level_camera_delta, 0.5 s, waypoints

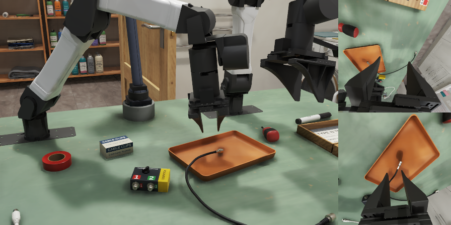R 100 312 728, 14 99 -7, 99 -14 -8, 34. L 307 222 692, -9 95 -31, 31 -27 -91, 70. Camera 384, 0 35 94, 100 -1 0

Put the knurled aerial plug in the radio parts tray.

R429441442498502496500 L500500500500500500500
